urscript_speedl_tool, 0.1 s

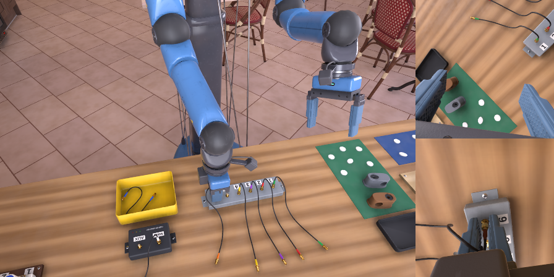R 16 650 421, 0 100 0, -21 0 98, 14. L 301 455 488, 5 91 -42, -65 35 67, 94. Camera 688, -1 71 70, 100 1 0

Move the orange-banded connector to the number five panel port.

speedl(in_tool([0.001, -0.002, 0.004, 0.00, 0.00, 0.00]), a=5) # right
rq_move(237) # right
speedl(in_tool([0.000, 0.000, 0.000, 0.00, 0.00, 0.00]), a=5) # left
rq_move(0) # left
